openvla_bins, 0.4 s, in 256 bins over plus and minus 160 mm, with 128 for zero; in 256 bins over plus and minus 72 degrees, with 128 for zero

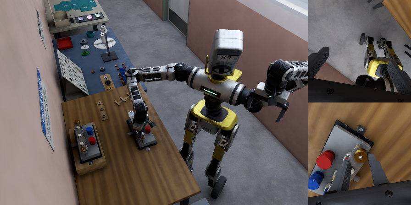R -72 182 1414, 2 72 70, -39 65 -66, 33. L 442 40 970, 3 72 70, -80 -40 44, 110. Base. Camera 2097, -3 -72 -70

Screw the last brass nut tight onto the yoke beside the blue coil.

118 69 162 127 109 110 110 128 128 128 128 128 128 255 128 128 128
